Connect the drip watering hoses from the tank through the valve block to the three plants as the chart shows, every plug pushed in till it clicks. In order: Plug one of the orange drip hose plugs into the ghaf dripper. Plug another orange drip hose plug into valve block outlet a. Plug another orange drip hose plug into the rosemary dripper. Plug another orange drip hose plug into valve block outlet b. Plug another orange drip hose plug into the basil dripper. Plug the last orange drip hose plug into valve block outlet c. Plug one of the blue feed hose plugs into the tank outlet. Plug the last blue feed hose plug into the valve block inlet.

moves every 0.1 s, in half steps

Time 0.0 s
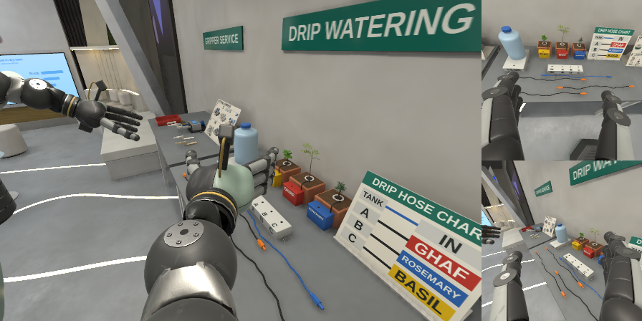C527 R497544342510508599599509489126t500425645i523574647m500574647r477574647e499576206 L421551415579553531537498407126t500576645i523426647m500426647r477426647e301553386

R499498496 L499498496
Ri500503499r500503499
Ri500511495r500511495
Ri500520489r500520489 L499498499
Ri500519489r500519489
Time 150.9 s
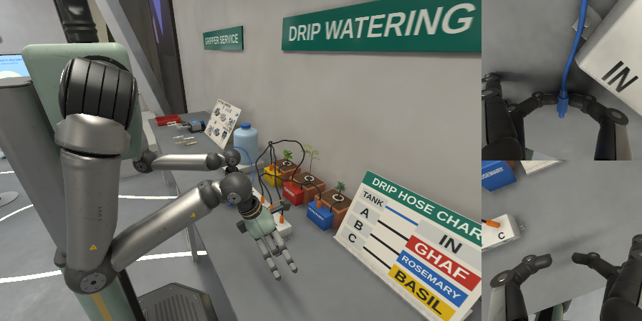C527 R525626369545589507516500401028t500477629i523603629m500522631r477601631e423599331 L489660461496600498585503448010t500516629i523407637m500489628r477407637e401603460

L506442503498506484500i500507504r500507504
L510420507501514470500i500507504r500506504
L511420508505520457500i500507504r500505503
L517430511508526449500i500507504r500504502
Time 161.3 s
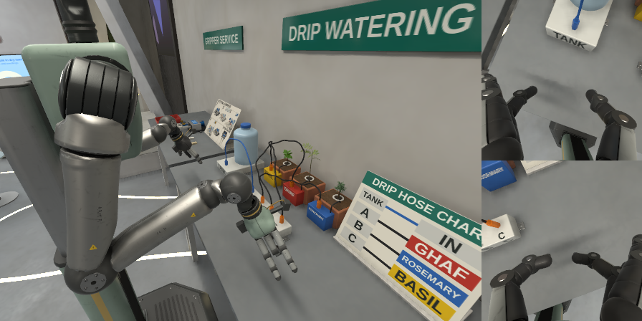C527 R525626369545589507516500401028t500477629i523603629m500522631r477601631e423599331 L440626511533589531568500427079t500549645i523400631m500453646r477400631e357594435

hold
hold
hold
hold
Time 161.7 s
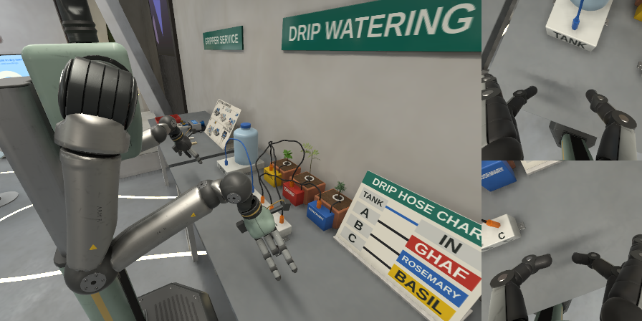C527 R525626369545589507516500401028t500477629i523603629m500522631r477601631e423599331 L440626511533589531568500427079t500549645i523400631m500453646r477400631e357594435

done
